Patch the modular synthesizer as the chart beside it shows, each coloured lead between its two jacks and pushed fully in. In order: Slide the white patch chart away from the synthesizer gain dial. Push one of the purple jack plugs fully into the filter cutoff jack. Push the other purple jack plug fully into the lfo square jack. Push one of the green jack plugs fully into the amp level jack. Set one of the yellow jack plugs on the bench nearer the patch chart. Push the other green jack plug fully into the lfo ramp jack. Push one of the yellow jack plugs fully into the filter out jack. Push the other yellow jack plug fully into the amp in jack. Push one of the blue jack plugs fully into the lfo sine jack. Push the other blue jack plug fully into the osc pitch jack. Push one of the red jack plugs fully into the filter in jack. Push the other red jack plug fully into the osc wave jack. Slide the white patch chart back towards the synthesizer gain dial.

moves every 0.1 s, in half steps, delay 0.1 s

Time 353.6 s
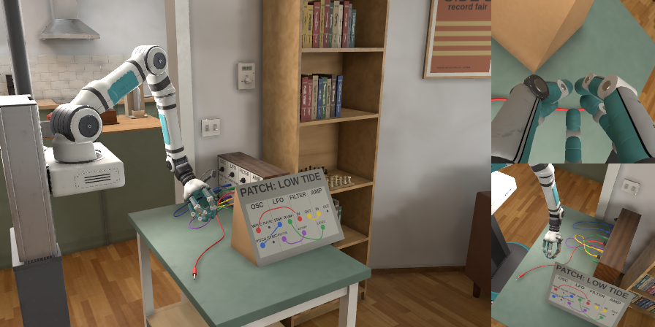C516 R465653613553567448417528452022t500486647i515495647m509513647r484522647l475492646e415512623

R502522427499536504500
R503522425500536503500
R504522426500536503500
R506522428500536503500
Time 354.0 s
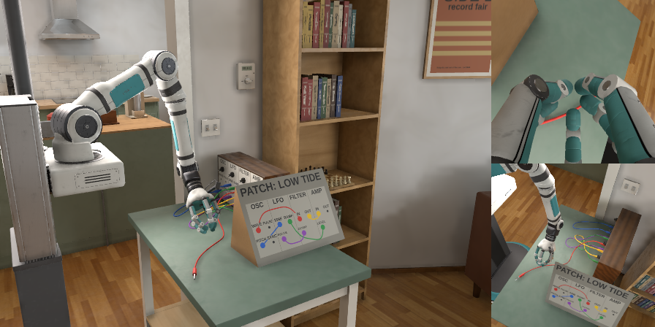C516 R465658597535569436406526477022t500486647i515495647m509513647r484522647l475492646e425516618

R508522429500536503500
R508520434500534503500
R506516440500528503500
R506512455502522501500
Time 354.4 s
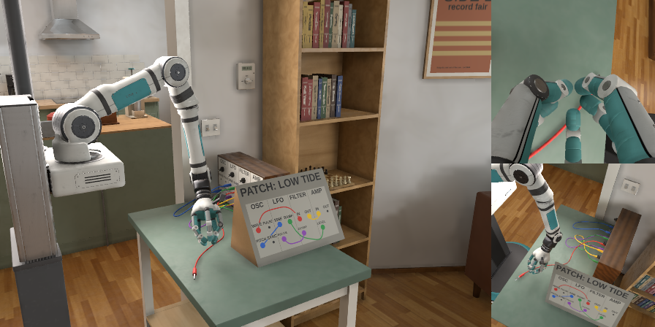C516 R467663582515569429403523502022t500486647i515495647m509513647r484522647l475492646e435521610

R502508467502516501500
R500504483
R500500493500502500500
hold
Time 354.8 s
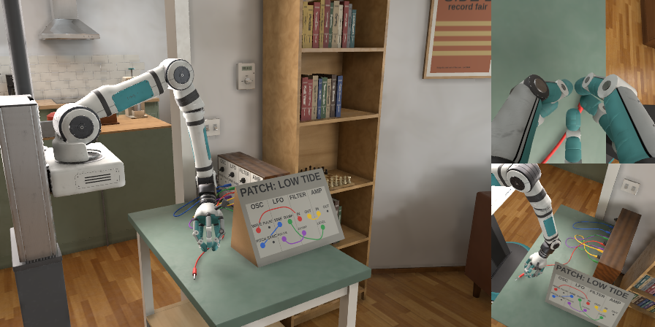C516 R467665576508570429403522511022t500486647i515495647m509513647r484522647l475492646e440523605

hold
hold
hold
R500500500
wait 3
R479498512500504500500
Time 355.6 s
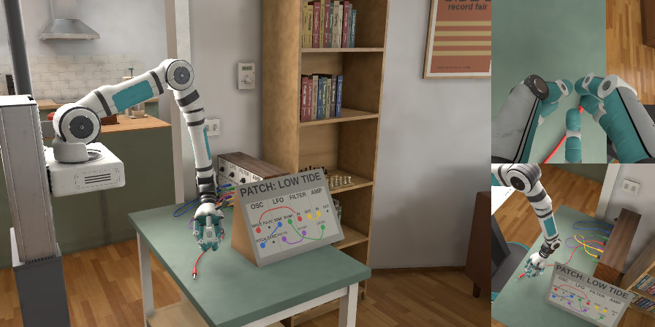C516 R467665576508570429403523511022t500486647i515495647m509513647r484522647l475492646e440523605

R459500525500510500500
R453500530500512500500
R453498530500512500500
R459498525502510501500
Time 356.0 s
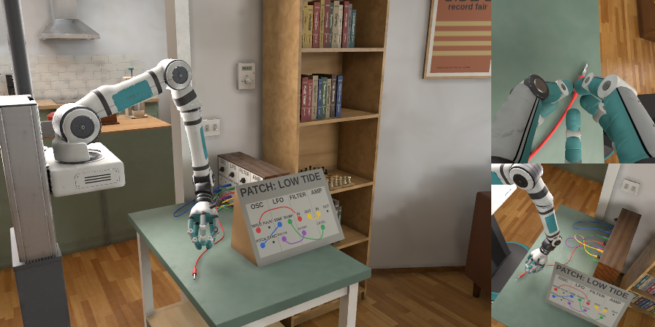C516 R460665581504570428404523517022t500486647i515495647m509513647r484522647l475492646e437523609

R471498516502508501500
R485498507
R494498501
hold
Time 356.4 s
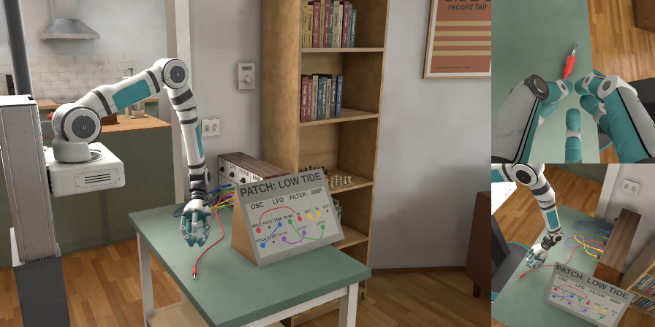C516 R454665585500570428405522522022t500486647i515495647m509513647r484522647l475492646e434523613

hold
R501508476500498500500
R500520453500494500500
R500532436500490500500
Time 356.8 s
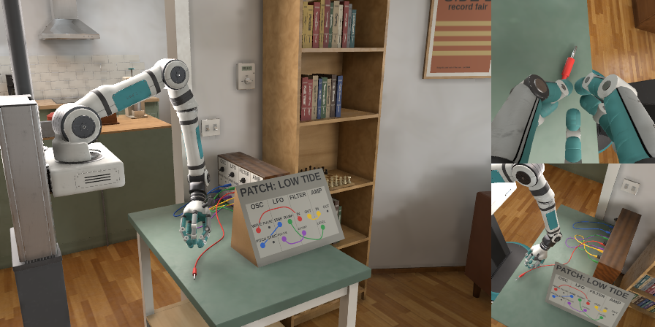C516 R454666582500570428405522521022t500486647i515495647m509513647r484522647l475492646e435523612

R501538434500490500500
R499540444500490500500
R498538459500490500500
R499532474
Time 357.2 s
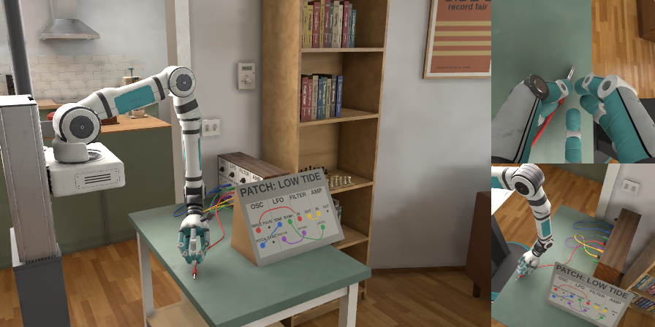C516 R454676569506570428403522513022t500486647i515495647m509513647r484522647l475492646e442531608

R501526486
R500520493
R499514494
R498508496
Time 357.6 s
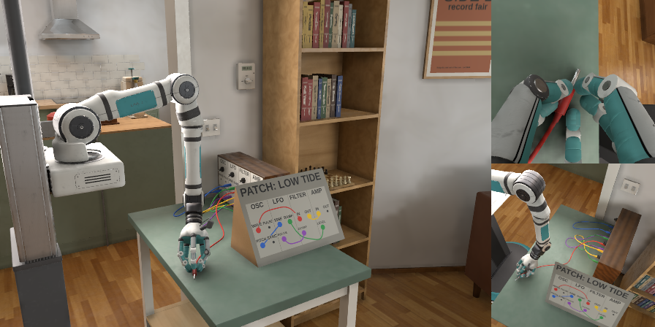C516 R454680567506569428403522512021t500486647i515495647m509513647r486521646l476491646e443535607

Rr498501501
Rr495502502l495502503
Rr493503503l493503503
Rt500498500r499499501l499501501
R500504497r501496501l502502501
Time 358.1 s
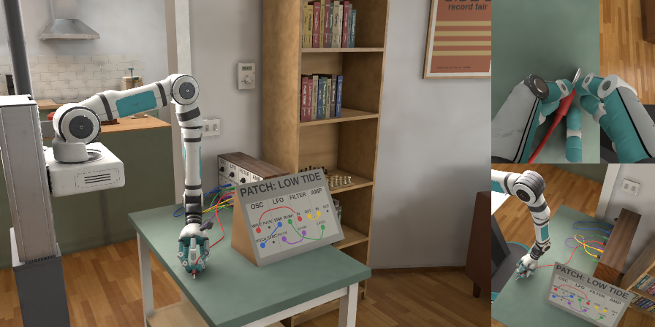C516 R454681567507570429403522512021t500486647i515495647m509513647r487520646l477491646e444535607

R500506497l504502501
R498506496498498499500r501496501
Rr501496501l497501501
R500504497r500496501l503504501
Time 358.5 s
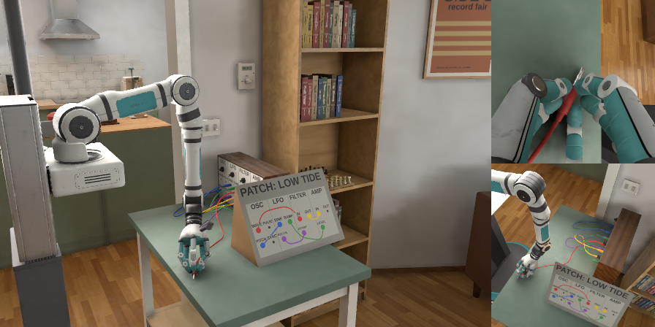C516 R454681567507569428403522512019t500484647i515495647m509513647r490517646l482491646e444536607

R500504497r500496500l503505500
Rr499496500l503506501
Rr498495500l502506500
R498502496l501507500
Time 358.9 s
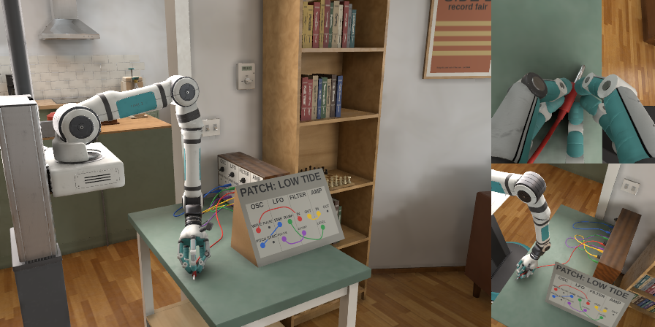C516 R454682567508569428403523511017t500484647i515495647m509513647r493516647l485491647e443537608

Rr496495499l500507499
Rr496494499l500508499
Rr495494499
R498494499499496502500r495494499l500509499
R498486503499492502500r494493498l499510498
R496478509499488502500r495492497l500510497
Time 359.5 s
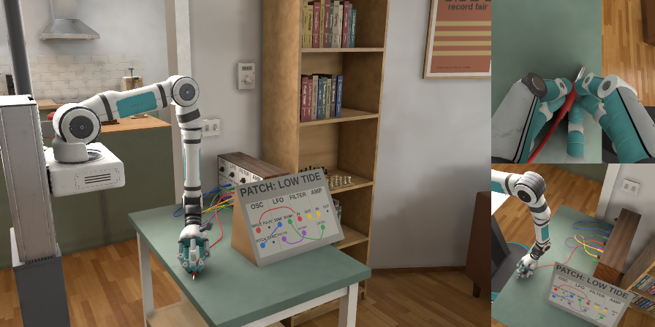C516 R454681567508569428403522510017t500484647i515495647m509513647r492516648l485492648e443537608

R495470516498486503500
R493462527496478505500r497490496l503510496
R490458537498472506500r498489496l505510496
R487458552499468504500r498488496
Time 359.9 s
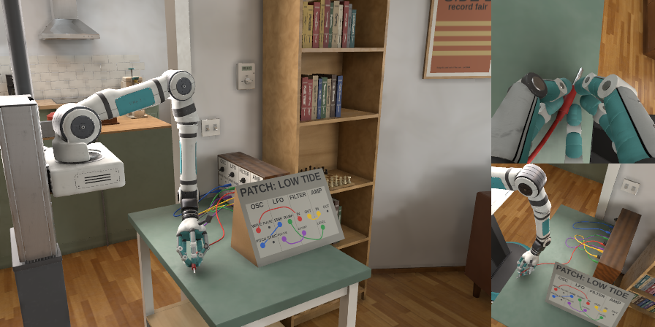C516 R453675571515568428402520498019t500484647i515495647m509513647r489517648l481493648e439531612

R484460563499466504500r498487496l506510496
R482462571499464504500r499487496
R482464579499462504500r499486495l507511495
R481466587500464503500r499486495l508511495
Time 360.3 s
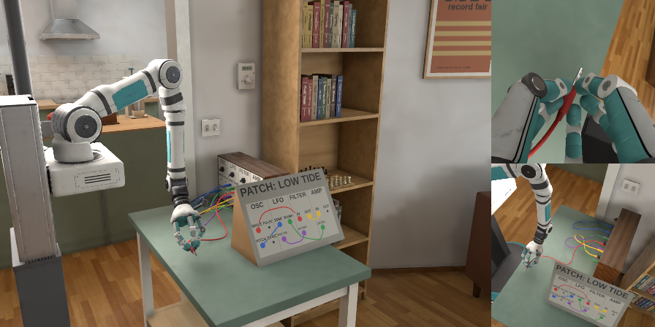C516 R450667585531568434405516473019t500484647i515495647m509513647r489517648l482493648e426522621

R479470593502466504500r500485495
R478474598503466502500r500484494l509512494
R480476599503466502500
R481478600504470501500l509513494
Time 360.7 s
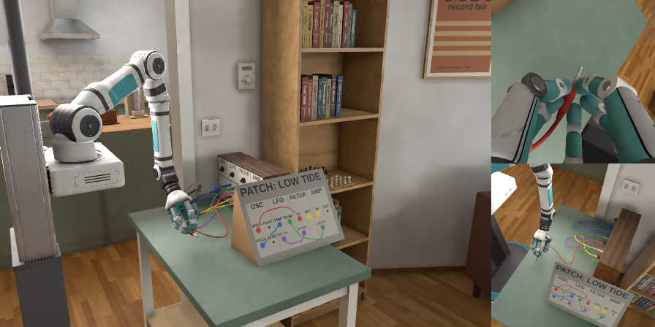C516 R446660606546570445416515448018t500484647i515495647m509513647r490516648l483493648e410516628

R483480601504472501500r499484493
R481482600504472501500l509514494
R480484599506472499500r499483493l509514493
R480482599507474500500r499483493l509515493
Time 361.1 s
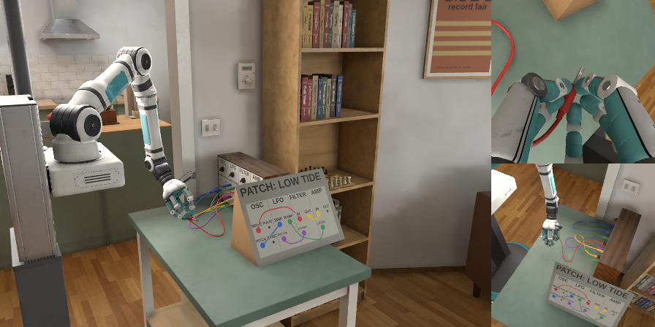C516 R442656629557571458429516431018t500484647i515495647m509513647r491515647l483493648e398513632

R480482599506474502500r499482493
R481482600504474501500r499482492l510515492
R481482600506474499500l510516492
R481482600507474500500
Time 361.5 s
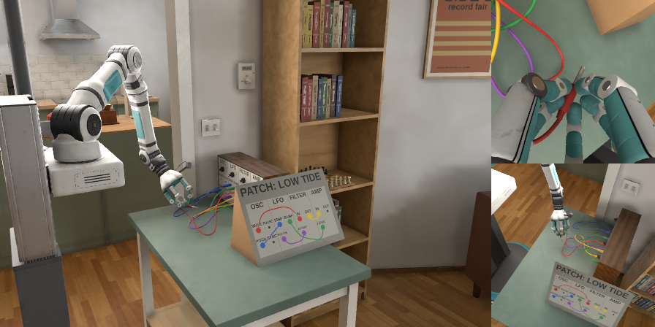C516 R438652652563573473445518419017t500484647i515495647m509513647r491515647l484493647e390512634

R484482600506472502500r499481492l510517492
R488484601504470501500r498481492
R493484601506470499500r498481491l510517491
R500486602506470499500r498480491l510518491
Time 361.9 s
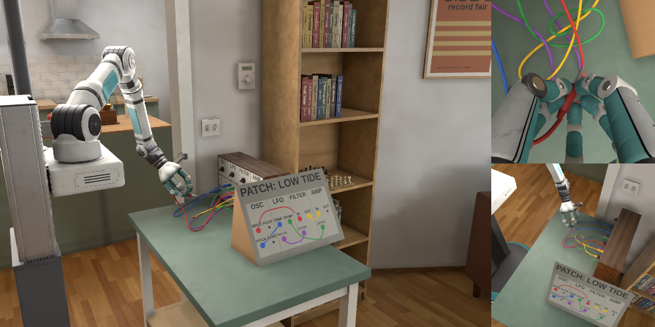C516 R434649679567574491465521409017t500484647i515495647m509513647r491515647l484493647e384513636

R510488601503468500500
R518494600503468500500r497480491l510518491
R527498599503468500500r497479491l510519491
R538506594503466500500
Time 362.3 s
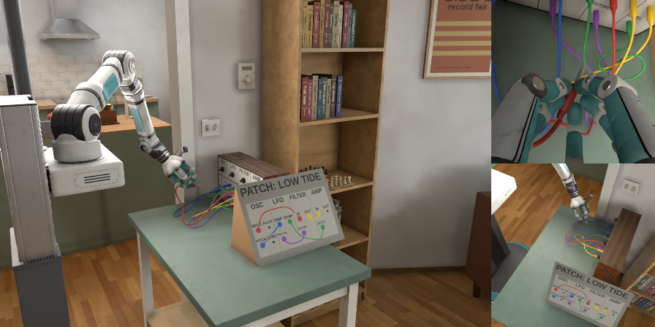C516 R437647702568573508487523404017t500484647i515495647m509513647r492515647l484493647e385519639

R544514592503464500500l510519490
R548520587501466498500l510520490
R547524581502466497500r497478490
R539522568501470496500r496478490l511520490
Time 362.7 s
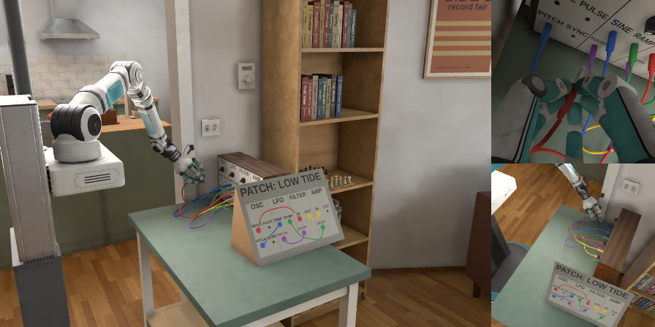C516 R445650721564573523509523403017t500484647i515495647m509513647r492515647l484493647e390527641

R529518556501476496500l511521490
R519512541502482494500r496477490
R513508527501486496500l511521489
R503504512l511522489
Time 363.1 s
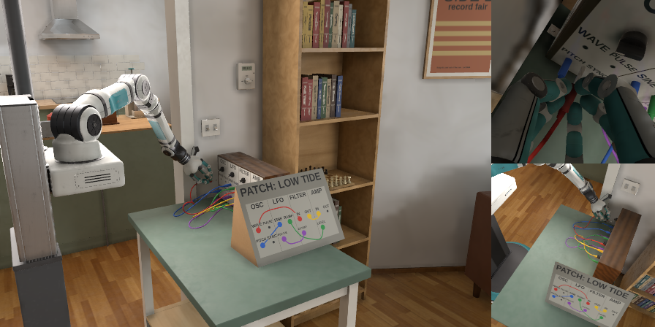C516 R452655735562571534527522406017t500484647i515495647m509513647r491515647l484493647e394537643

R502498501r496476490
Rr496476489
Rl511523489
R500498497r495475489l511523488
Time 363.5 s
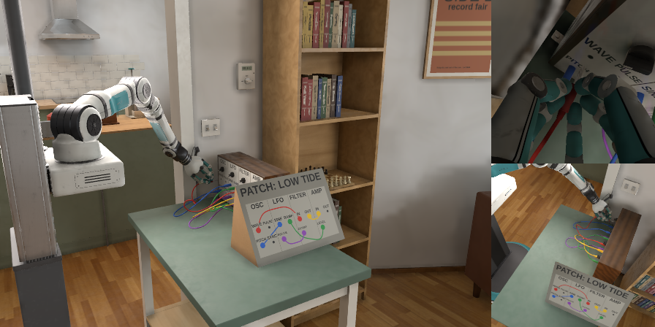C516 R452655737561570536530522407017t500484647i515495647m509513647r491515647l484493647e395539644

hold
R504496498500502500500r495475488l512523488
R510494500496504505500r495474488l512524488
R514494505497504508500
R514496505l512524487
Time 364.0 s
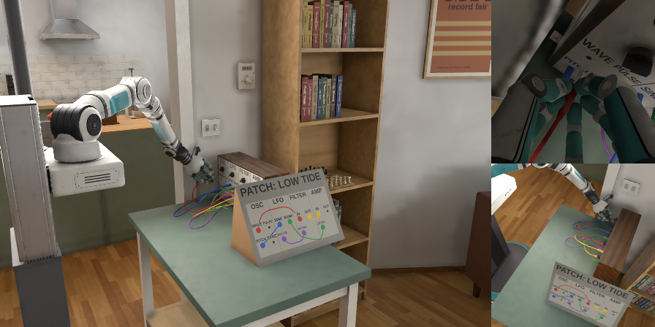C516 R453655737561571535528521406017t500484647i515495647m509513647r491515647l484493647e395540644

R512498504
R510496503r495473488l512525487
R510496503r495473487
R509496504
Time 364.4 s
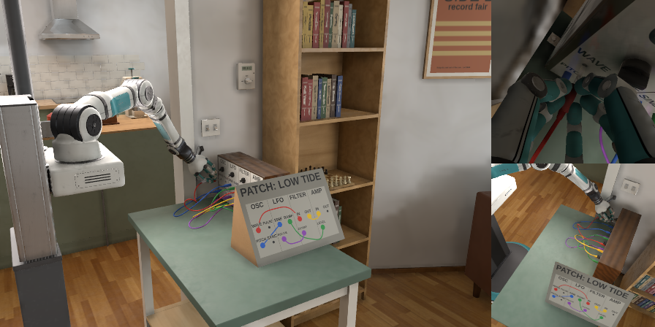C516 R456655739560573534527521406017t500484647i515495647m509513647r491515647l484493647e397542643

R506496502r495472487l512525487
Rl513526486
R500496497r494472486
R500496497r494471486
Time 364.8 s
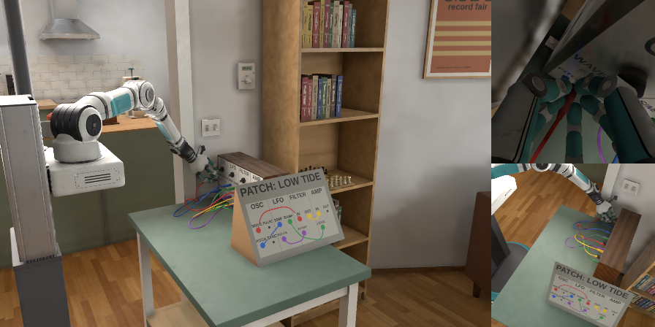C516 R458655739560573534527521406017t500484647i515495647m509513647r491515647l484493647e398543643

hold
Rl513527486
Rl513527486
Rr494470485l513527485
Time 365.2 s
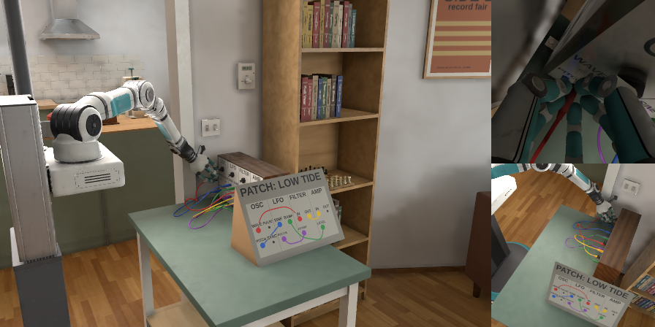C516 R458655740560573534527521406017t500484647i515495647m509513647r491515647l484493647e398543643

R499496494
Rl513528485
R500496497
Rr494469485l514528484
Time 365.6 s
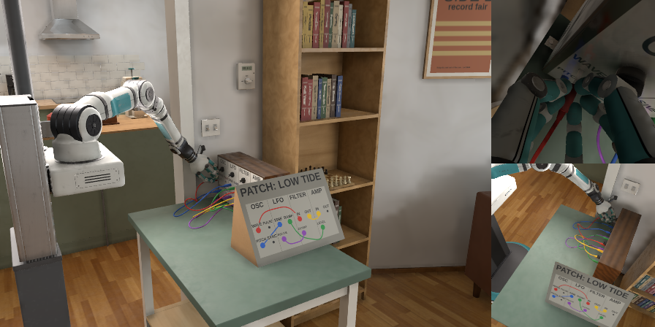C516 R458654739560573534527521406017t500484647i515495647m509513647r491515647l484494647e398543643

R500498497501500498500
R502496497505500489500r494469484
R506496499511500478500
R506496502514498473500r493468484l515528483
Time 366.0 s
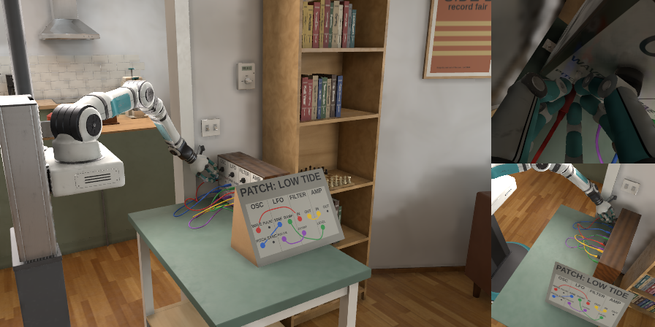C516 R458654739563569536529522407017t500484647i515495647m509513647r491515647l483494647e397543644

R509494504515498476500
R512494507511500485500r494468483l517528482
R515494506505500494500r494467483
R517492507l518528482
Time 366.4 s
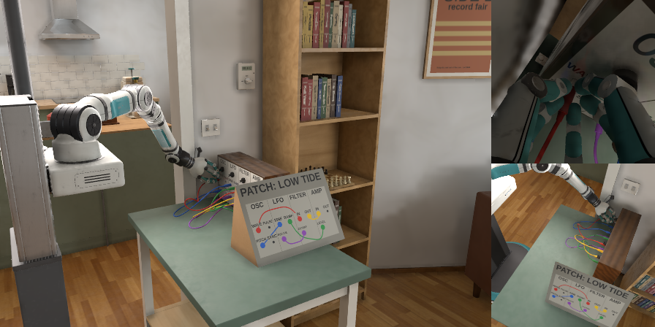C516 R460654741571557541533525409018t500484647i515495647m509513647r490515647l482495648e396547645

R521492508r495466482l519528481
R523492509r496466482
R525494511l521527481
R518496509r497465481l521527480
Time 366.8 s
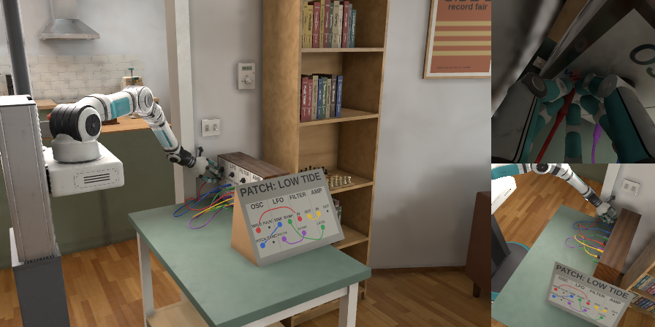C516 R462654742571557541533525409018t500484647i515495647m509513647r489515648l481495648e396548644

R515494506l522527480
Rr497465480l522527479
Ri501499500r498464480l523527479
hold
Rl524527478
R512494504r499463479
R506496499l525527478
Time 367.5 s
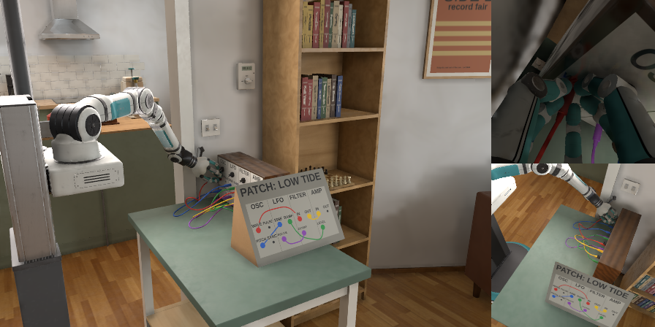C516 R463654742571557541532525409018t500484647i515495646m509513647r489515647l481495648e397549644

R496498495i502499501l525527477
R493500492i501500501l525527477
R491500491r498463478
Ri499500500l524529477
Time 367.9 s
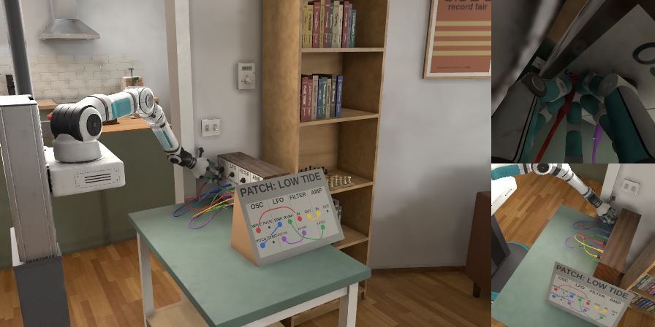C516 R462655742572556541533525409016t500484647i516495647m509513647r492513647l484493647e397549645

Rl523530477
Rl522530476
Rr495464479l522530476
Rt500502500r495479490l510517490
Rr496505500l494498500
hold
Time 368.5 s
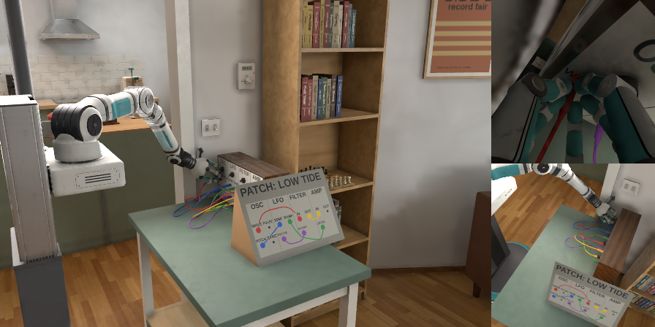C516 R462655742572556542533526409016t500484647i515495647m509513647r493514647l485493647e396549645

Rr497505500l494499500
R495498496r496505500l493500500
Rr496505500l494499501
Rr495505500l498499501
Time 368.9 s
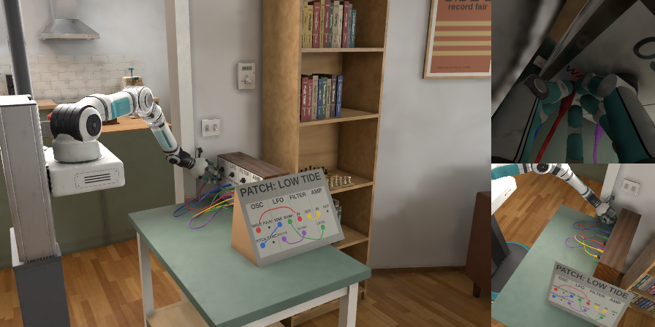C516 R461655741572556542533526409019t500486647i515495647m509513647r490519646l479491647e396548645

hold
Rr498500501l500501500
hold
Rl499502499
Rr500499500
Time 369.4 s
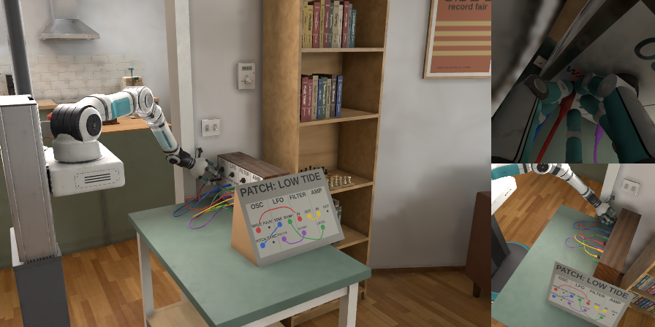C516 R461655741572556541533526409022t500486647i515495647m509513647r485522647l476491647e396548645

hold
R498494493502500501500t500496500i503500500m502502500r504493500l506502500
R489476482504498505500t500492500i506498500m504505500r502496500l503501500
R480454470506496509500t500489500i509497500m506507500r499500500l499500500
R475432459501488508500t500488500i511496500m507509500r496505499l493498499
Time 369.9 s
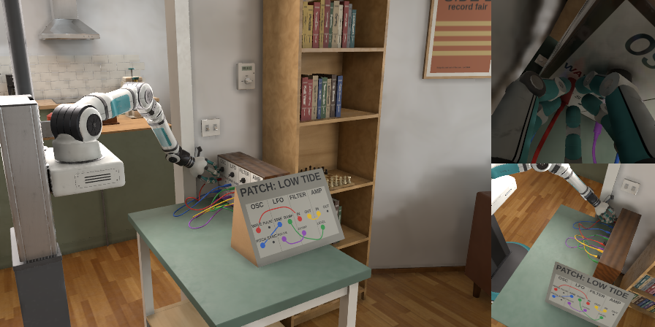C516 R459652739570557543533528410025t500480647i518494647m511516647r487518647l479493647e396544644

R477422451492478507500t500489500i512496500m507510500r494508500l490497500
R482426450486472502500t500489500i512496500m507510500r493510500l489496500
R489438455484470498500t500489500i512496500m507510500r493510500l489496500
R497450460482468494500t500488500i512497500m507510500r493510500l489496500
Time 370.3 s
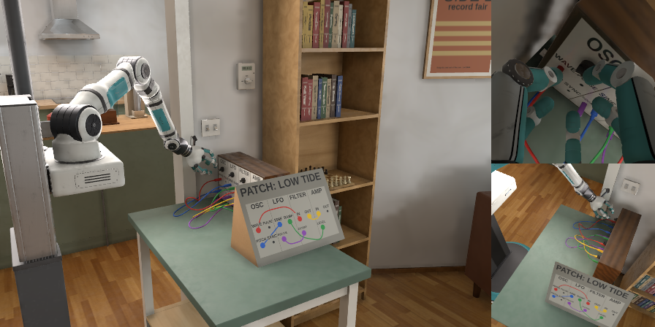C516 R455637730560562551547524415050t500467647i531490647m519526646r481526647l469490647e397521637

R502458464480468493500t500488500i512497500m507510500r493510500l488496500
R506464465479470492500t500488500i511496500m507510500r493510500l488496500
R509466464479470492500t500489500i511496500m507510500r493510500l488496500
R513470462480470493500t500489500i511496500m507510500r493510500l488497500
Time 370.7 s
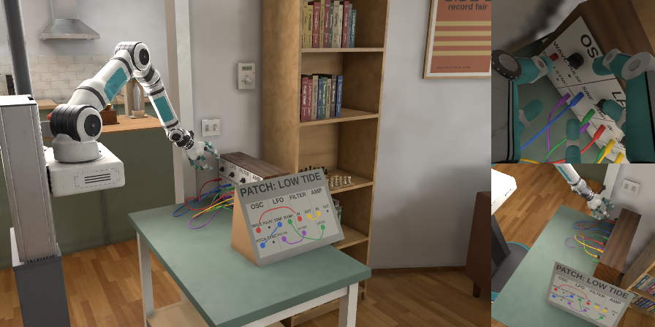C516 R455628722551566554567508426078t500452647i545486647m527538647r473538647l455485647e399509629

R517472463480472493500t500489500i512496500m507510500r493510500l488497500
R521474461479472492500t500489500i512496500m508510500r493510500l488497500
R523476462480470493500t500488500i512496500m508510500r493510500l489496500
R527476463479470495500t500489500i511497500m507509500r493509500l490496500
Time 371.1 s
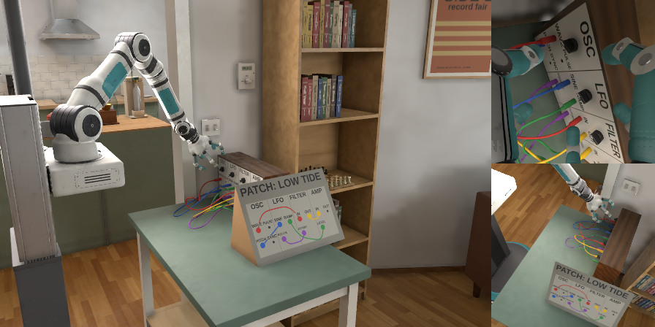C516 R459623715544572554582493443106t500439647i558481647m536549647r464549647l442482647e402501622

R528478461479470495500
R530478462482468494500
R531482461484468495500
R532480464486468495500
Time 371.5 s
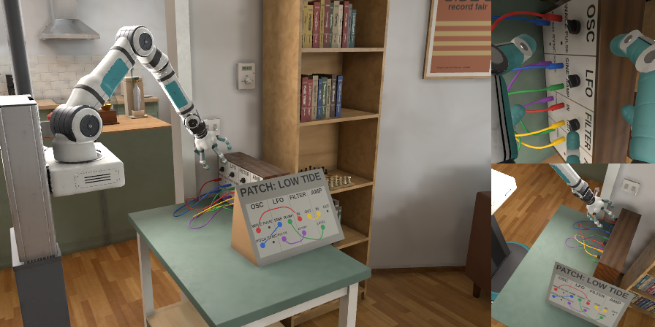C516 R465619707534578552592482466124t500430647i567479647m541556647r459556647l434478647e406496615

R532482464486468495500
R533482462488466493500
R533484462488466493500
R533484462489466495500
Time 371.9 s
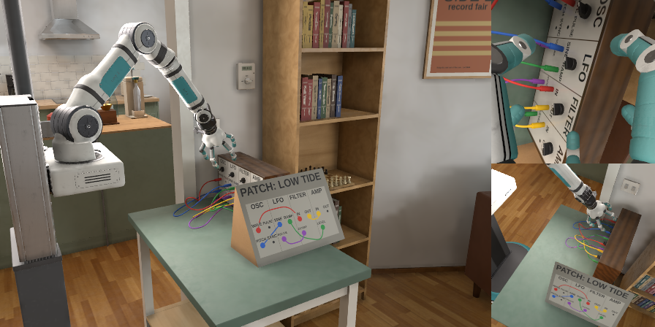C516 R473615699524583551597475495124t500429647i567479647m541557647r459556647l434478647e411494608

R534484460489466495500
R532486459489466495500
R532486459488466493500
R532486459489466492500
